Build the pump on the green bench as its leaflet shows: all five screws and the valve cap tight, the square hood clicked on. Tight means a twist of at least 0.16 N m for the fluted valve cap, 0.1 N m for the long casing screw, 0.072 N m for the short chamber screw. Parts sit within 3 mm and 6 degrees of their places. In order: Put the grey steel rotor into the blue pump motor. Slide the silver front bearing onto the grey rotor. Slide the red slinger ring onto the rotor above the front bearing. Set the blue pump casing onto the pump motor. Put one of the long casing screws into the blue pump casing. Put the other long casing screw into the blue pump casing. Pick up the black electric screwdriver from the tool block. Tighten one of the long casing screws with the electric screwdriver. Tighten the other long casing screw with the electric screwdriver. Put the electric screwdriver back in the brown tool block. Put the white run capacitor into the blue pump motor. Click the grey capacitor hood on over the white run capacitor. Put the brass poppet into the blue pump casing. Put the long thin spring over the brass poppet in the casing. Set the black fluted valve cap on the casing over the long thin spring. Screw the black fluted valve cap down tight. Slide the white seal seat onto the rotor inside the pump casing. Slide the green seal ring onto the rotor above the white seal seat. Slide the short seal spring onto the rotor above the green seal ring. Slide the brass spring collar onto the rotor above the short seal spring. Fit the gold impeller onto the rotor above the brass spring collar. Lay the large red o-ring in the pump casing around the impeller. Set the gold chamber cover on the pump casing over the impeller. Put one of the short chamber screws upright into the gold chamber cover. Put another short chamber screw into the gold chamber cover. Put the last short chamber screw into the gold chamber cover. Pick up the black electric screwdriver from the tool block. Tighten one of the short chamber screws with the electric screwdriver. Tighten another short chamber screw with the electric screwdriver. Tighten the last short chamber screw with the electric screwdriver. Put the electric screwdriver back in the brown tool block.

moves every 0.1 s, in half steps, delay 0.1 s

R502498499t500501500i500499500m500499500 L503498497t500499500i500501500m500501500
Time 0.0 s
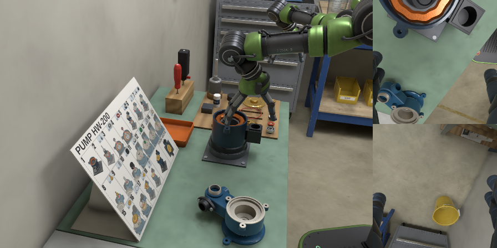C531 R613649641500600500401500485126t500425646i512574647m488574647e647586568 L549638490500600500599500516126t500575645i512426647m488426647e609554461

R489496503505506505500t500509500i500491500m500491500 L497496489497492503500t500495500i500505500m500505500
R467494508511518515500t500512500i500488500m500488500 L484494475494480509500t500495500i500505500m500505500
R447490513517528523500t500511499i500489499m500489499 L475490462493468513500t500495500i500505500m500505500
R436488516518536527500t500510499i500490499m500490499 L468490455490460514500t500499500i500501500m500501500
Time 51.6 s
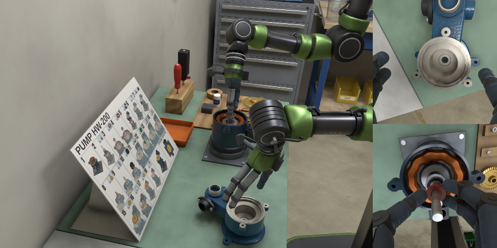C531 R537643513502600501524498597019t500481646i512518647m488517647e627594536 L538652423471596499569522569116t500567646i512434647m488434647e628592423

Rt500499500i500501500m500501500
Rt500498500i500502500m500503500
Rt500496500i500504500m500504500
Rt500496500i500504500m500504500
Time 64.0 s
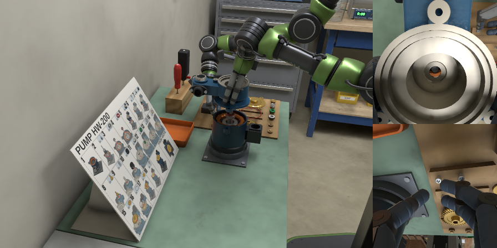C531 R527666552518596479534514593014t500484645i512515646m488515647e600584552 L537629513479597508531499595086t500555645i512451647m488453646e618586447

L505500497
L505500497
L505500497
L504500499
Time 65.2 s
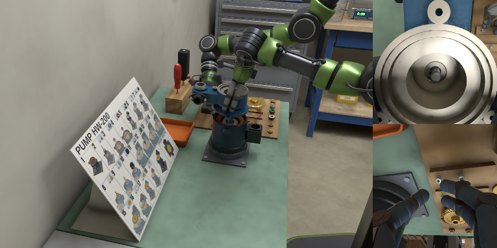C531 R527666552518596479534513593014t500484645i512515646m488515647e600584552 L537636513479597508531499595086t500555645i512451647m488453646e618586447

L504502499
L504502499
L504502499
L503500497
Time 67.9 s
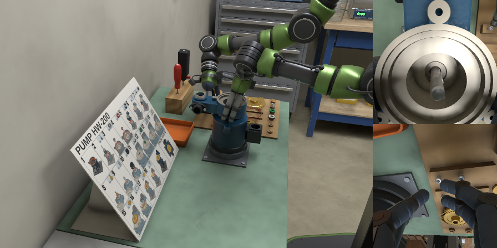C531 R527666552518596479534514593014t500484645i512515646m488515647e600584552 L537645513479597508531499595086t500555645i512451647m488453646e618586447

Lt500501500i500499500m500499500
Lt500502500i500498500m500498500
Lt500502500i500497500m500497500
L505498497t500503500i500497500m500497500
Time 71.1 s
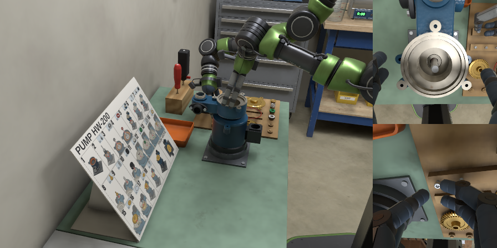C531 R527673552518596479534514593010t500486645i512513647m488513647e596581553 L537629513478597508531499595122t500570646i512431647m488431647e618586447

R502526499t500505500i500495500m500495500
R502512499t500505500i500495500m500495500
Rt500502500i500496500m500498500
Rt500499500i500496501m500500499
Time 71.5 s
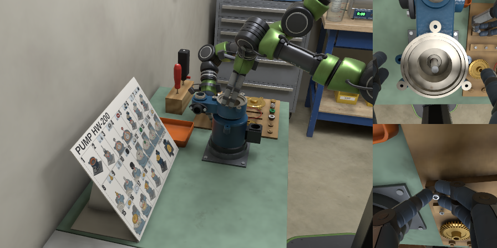C531 R527675552518596480534514593003t500489646i512507646m488511647e593579554 L538628513478597508531499595122t500570646i512431647m488431647e618586447

Rt500502499i500501500m500498499
R503502497t500505498i500502500m500496499
hold
hold
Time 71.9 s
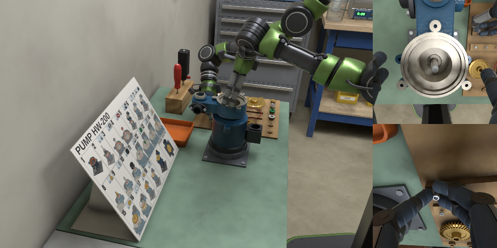C531 R527675552518596480534514593001t500490645i512506645m488511647e593579554 L537629513478597508531499595122t500570646i512431647m488431647e618586447

Rt500503499
Ri500501501
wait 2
R505496497 L496492491501496498500t500492500i500508500m500509500
R505490497 L490482483501490498500t500489500i500511500m500512500
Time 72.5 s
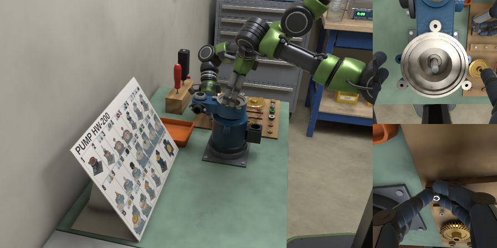C531 R527675552518596480534514593001t500490645i512506645m488511647e593579554 L538629513478597508531499595121t500570646i512432647m488432647e617586447

R505476497 L479466468500480494500t500489500i500511500m500512500
R505458497500502500500 L472454458498470491500t500490500i500510500m500511500
R506434491500508500500 L466444448497464489500t500489500i500511500m500512500
R513414483500516500500 L462438440497460487500t500489500i500511500m500512500
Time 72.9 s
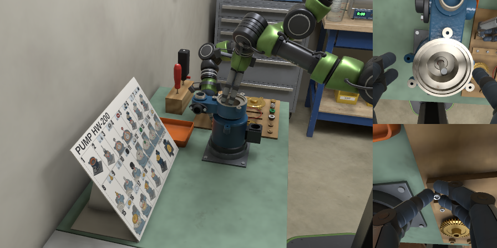C531 R527671552518596479534513593002t500490645i512507646m488511647e598583552 L534623508481598505519498598092t500556646i512446647m488447647e615585446

R522394471500526500500 L458436437498458485500t500490500i500511500m500512500
R531378459500536500500 L457434435500456485500t500489500i500511500m500512500
R535370451498544499500t500501500m500495498 L459436436500456485500t500489500i500511500m500512500
R538366448498548499500 L458436437500458485500t500489500i500512500m500512500
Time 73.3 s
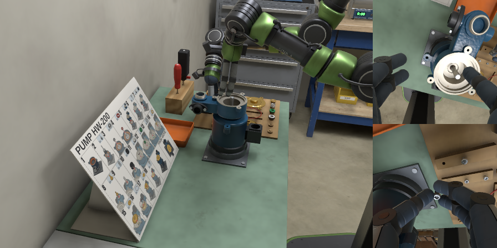C531 R530653547514596477548513587002t500490645i512507646m488511647e614590546 L526613497489599501494499600065t500542646i512459647m488462647e608582445

R538370448498548499500 L460438440502460486500t500488500i500512500m500512500
R536380447498548499500 L463442445501462488500t500487500i500513500m500512500
R536402449498548499500 L470456455501470490500t500487500i500513500m500512500
R533432451498546499500 L480468466502478494500t500487500i500513500m500511500
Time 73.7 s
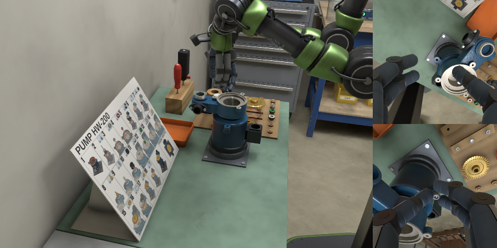C531 R537631538506596474573513567002t500489646i512507646m488511647e628594540 L519602487498600500469500595031t500525646i512476647m488478647e601578444

R530472458498538499500 L490482481t500493498i500506499m500505499
R523510469500528500500 Lt500496499i500504499m500503499
R515544481500516500500 L501496496500498500500t500493497i500505498m500505498
R508564492 Lt500487496i500511497m500510497
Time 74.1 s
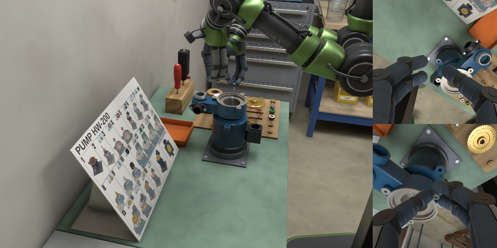C531 R540630532502596473584513552002t500489646i512507646m488511647e637595537 L518600484500600500464499593015t500517645i512484646m488485646e600578443

R503564497 Lt500499500i500501500m500501500
R501552498 Lt500495499i500505499m500505499
R501532498 Lt500506503i500496502m500495502
hold
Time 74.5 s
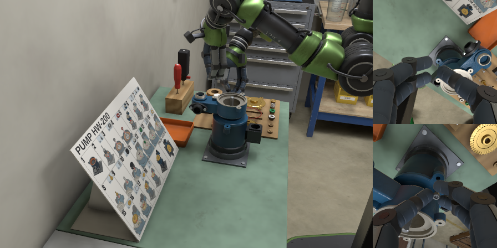C531 R540639532502596472585513552002t500489646i512507646m488511647e639595537 L517600484500600500464500593005t500511644i512489645m488489645e600577443

hold
Lm500498501
hold
hold
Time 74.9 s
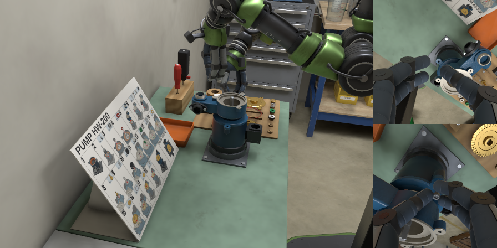C531 R540640532501596473585514552002t500489646i512507646m488511647e639595537 L517600484500600500464500593013t500516646i512486647m488485647e600578443

hold
hold
R500500500
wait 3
R502498499501500502500
R503500497505500503500
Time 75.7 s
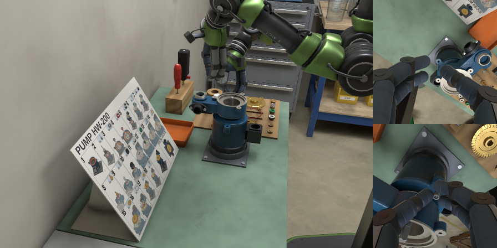C531 R540640532501596473585514552002t500489646i512507646m488511647e639595537 L517600484500600500464500593013t500516646i512485647m488485647e600578443

R503500495509500504500
R505502495509500504500
R505504495507500504500
R503506497
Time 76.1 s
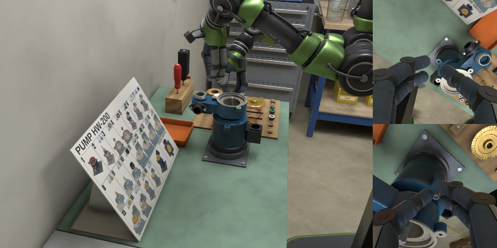C531 R540641531499597478584513552002t500489646i512507646m488511647e641595537 L517600484500600500464500593013t500516646i512485647m488485647e600578443

R502506499
R502506499
hold
hold
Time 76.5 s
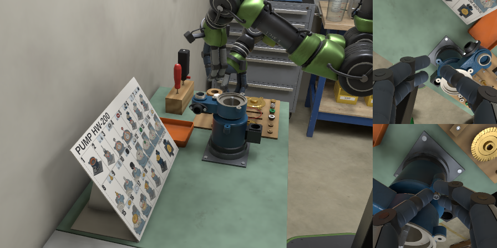C531 R540642531498598478584513552002t500489646i512507646m488511647e641595537 L517600484500600500464500593013t500516646i512485647m488485647e600578443

hold
R502502499
R502506499
R502510499
R502510499m500496499
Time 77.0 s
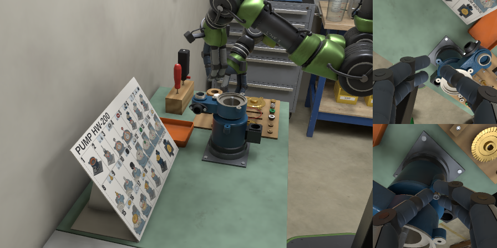C531 R541643531498598478584513552002t500489646i512507646m488511647e641595537 L517600484500600500464500593013t500516646i512485647m488485647e600578443

Rt500501500m500499500
Rt500499500i500501500m500501500
Rt500498500i500503500m500502500
Rt500496500i500504500m500503500
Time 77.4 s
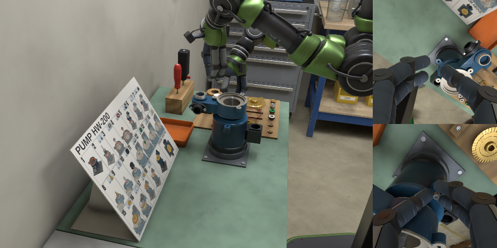C531 R541644531498598478584513552006t500488646i512508646m488512647e642595537 L517600484500600500464500593013t500516646i512485647m488485647e600578443

Rt500496500i500505500m500504500
Ri500504500m500503499
Ri500503500m500501499
Ri500502501
hold
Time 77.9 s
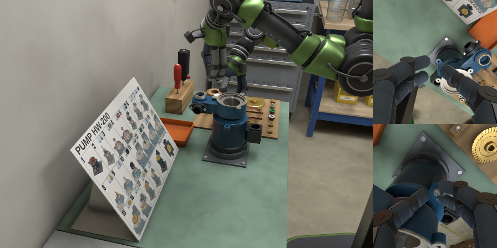C531 R541644531498598478584513552013t500484646i512514647m488515647e642595537 L517600484500600500464500593013t500516646i512485647m488485647e600578443

hold
R500486500i500501500
R500468500
R501438498
R502412499
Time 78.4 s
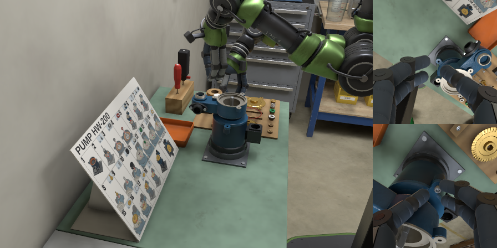C531 R540638531498598478584513552013t500484646i512515647m488515647e641595537 L517600484500600500464500593013t500516646i512485647m488485647e600578443

R502396499
R499396504502496499500t500496500i500504500m500503500
R490408514504490499500t500488500i500512500m500512500
R479420525508482502500t500480500i500520500m500520500
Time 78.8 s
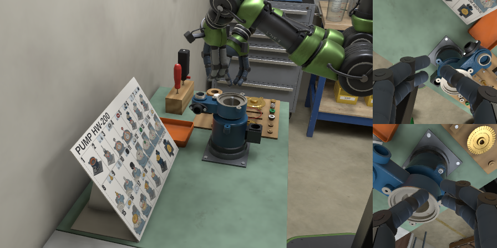C531 R539621533499598479582513555028t500477646i512522647m488521647e637595537 L517600484500600500464500593013t500516646i512485647m488485647e600578443

R467436541514472504500
R455448552517464506500m500510500
R449456561519460507500
R446458563518458509500i500501500
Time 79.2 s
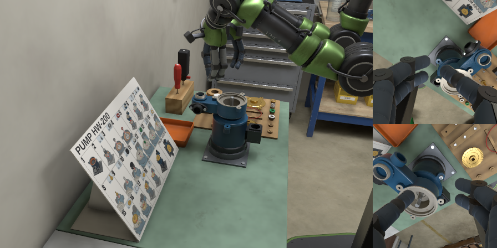C531 R531612542498599489569509572054t500464646i512535647m488535647e624593541 L517600484500600500464500593013t500516646i512485647m488485647e600578443

R446456563518458511500
R446456563519458513500
R448458563519458513500
R448458563517458515500
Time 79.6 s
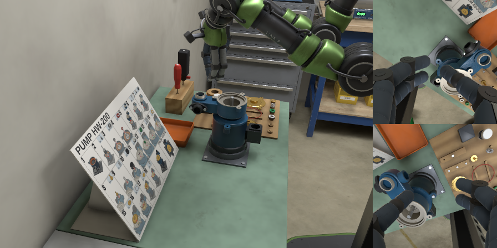C531 R523606552494600497551506586054t500464646i512535647m488535647e611589546 L517600485500600500464500593013t500516646i512485647m488485647e600578443

R449460561515458514500
R452462558513462514500
R463468546511470513500
R475476533508478510500
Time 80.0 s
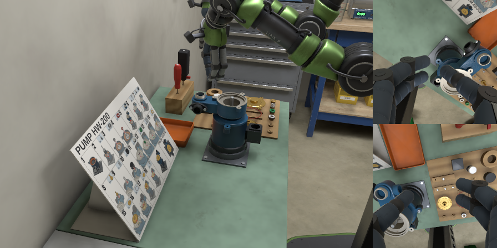C531 R514600562486599503530502595054t500464646i512535647m488535647e601584551 L517600485500600500464500593013t500516646i512485647m488485647e600578443

R488486515
R497492505
hold
hold
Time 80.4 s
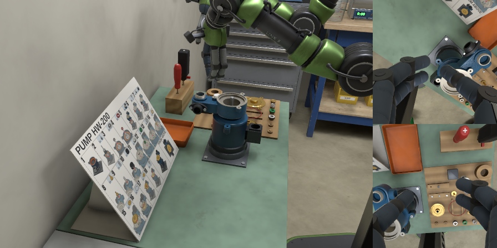C531 R512599564483598503525501597054t500464646i512535647m488535647e599583553 L517600484500600500464500593013t500516646i512485647m488485647e600578443

hold
B500499499
B501493489
B501482472
B501472457
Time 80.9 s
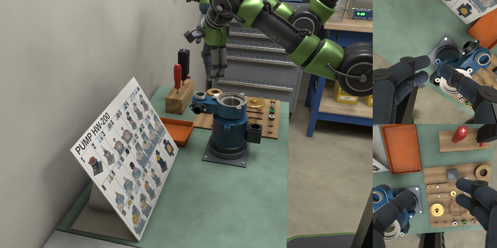C531 R514598569483598504527500596054t500463646i512535647m488535647e601583558 L517600488500600501466499594014t500516646i512485647m488485647e598578449

B502468451
B502471454
B501480468
hold
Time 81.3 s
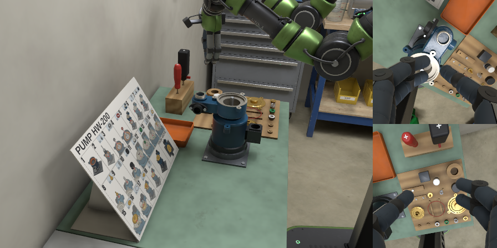C531 R525599604484599505540502592054t500463646i512535647m488535647e609583578 L518600524500600500479500598014t500516646i512485647m488485647e593578470

hold
hold
hold
hold
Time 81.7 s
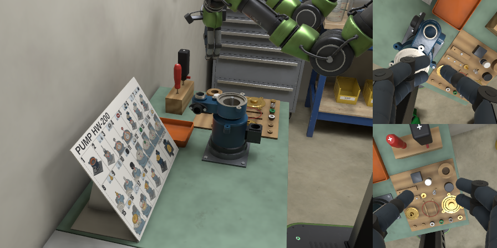C531 R526598601484598507541500591054t500463646i512535647m488535647e610583577 L518599521500600501479499598014t500516646i512485647m488485647e593578469

hold
hold
hold
hold
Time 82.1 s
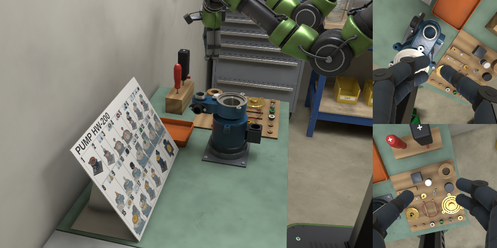C531 R526599605484598506541501591054t500463646i512535647m488535647e610583578 L518600526500600500480500598014t500516646i512485647m488485647e593578470

hold
hold
hold
hold
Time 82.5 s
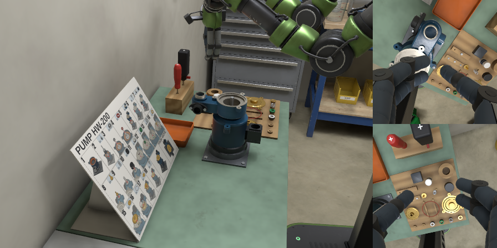C531 R526598603484598506541501591054t500463646i512535647m488535647e610583578 L518600524500600501480499598014t500516646i512485647m488485647e593578470

R502506501e498504501 L502504501e498504501
R502518499e498518499 L502518499e498518499
R503536495e498536499 L503536495e498536499
R503552495e500548500 L503554495e500548500
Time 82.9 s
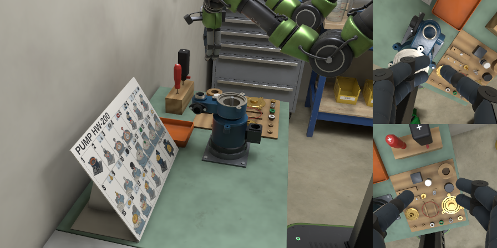C531 R526602604484598506541501591054t500463646i512535647m488535647e610586578 L518602524500600500480500598014t500516646i512485647m488485647e593580470

R501560496e501554498 L501562496e500554500
R501560498e500554500 L501560498e500554500
R502556499e498554499 L502556499e498552499
R502550499e498552501 L502550499e498552501
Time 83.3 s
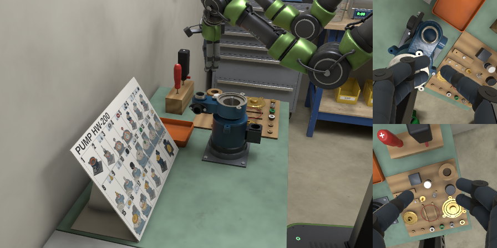C531 R526612604484598506541501591054t500463646i512535647m488535647e610595577 L518613524500600500480500598014t500516646i512485647m488485647e593590470

R502536499e493550504 L502538499e493548502
L503520497
hold
hold
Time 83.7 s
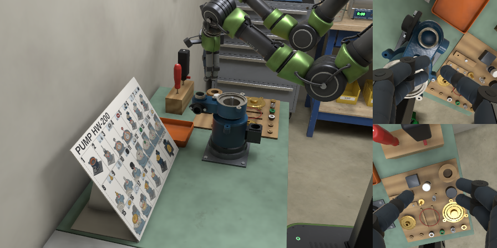C531 R526617604484598506541501591054t500463646i512535647m488535647e609602578 L518618524500600500480500598014t500516646i512485647m488485647e593596470

R503500497
hold
hold
L502502501
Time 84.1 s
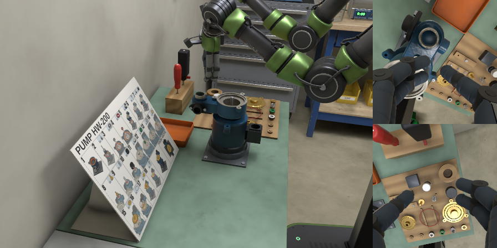C531 R526617604484598506541501591054t500463646i512535647m488535647e610602578 L518618524500600500480500598014t500516646i512485647m488485647e593596470

L506508510500498500500
L510516523
L519534546499494502500
L524554566497492503500
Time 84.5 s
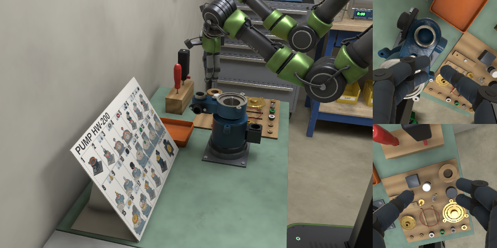C531 R526617604484598506541501591054t500463646i512535647m488535647e610602578 L520622529500600500478500597014t500516646i512485647m488485647e594596471

L529574580497490503500
L528588582497490503500
L527600577499490504500
L525606571499492504500
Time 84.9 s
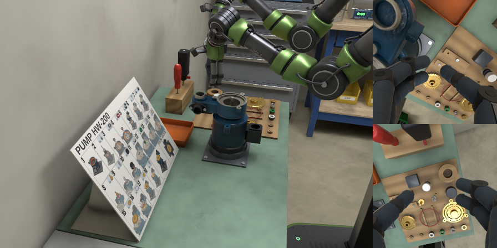C531 R526617604484598506541501591054t500463646i512535647m488535647e610602578 L524635542499600498473502596014t500516646i512485647m488485647e598597476

L524610566499492502500
L523610564499492502500
L523608562499492502500
L522600557499494504500
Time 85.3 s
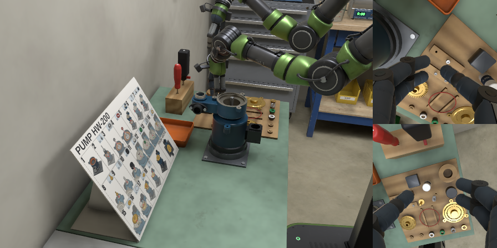C531 R526617604484598506541501591054t500463646i512535647m488535647e609602578 L527654553498600496468503595014t500516646i512485647m488485647e599595481

L517578546501494504500
L513554530
L508528517
R503498497 L505512505
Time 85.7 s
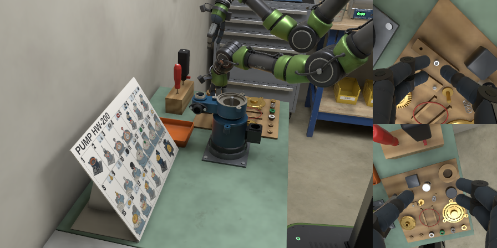C531 R526617604484598506541501591054t500463646i512535647m488535647e610602578 L529665560497600496466503594014t500516646i512485647m488485647e599593486

hold
L501498498500500500500
hold
hold
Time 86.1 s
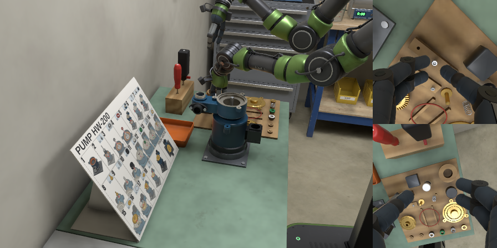C531 R526617604484598506541501591054t500463646i512535647m488535647e610602578 L529666560497600496466503594014t500516646i512485647m488485647e598592486

hold
L502512499
L502526499
L503542497
L502546499t500496500i500504500m500505500
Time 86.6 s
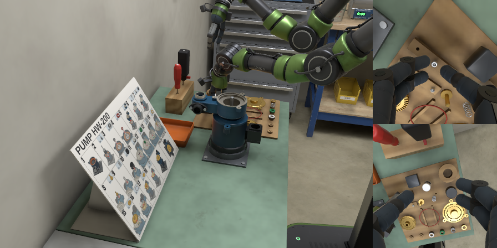C531 R526617604484598506541501591054t500463646i512535647m488535647e610602578 L529669560497600496466503594014t500516646i512485647m488485647e597591487

L503540497t500495500i500505500
L503526497t500495500i500505500m500506500
L501512498t500495500i500506500m500506500
Lt500499500i500506500m500501500
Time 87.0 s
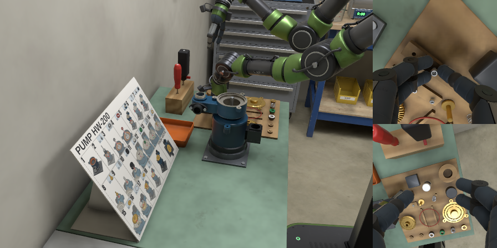C531 R526617604484598506541501591054t500463646i512535647m488535647e610602578 L529675560497600496466503594005t500511646i512490647m488489647e596589489

Lt500498500i500501500m500503499
L503502497t500497498i500501499m500505498
hold
hold
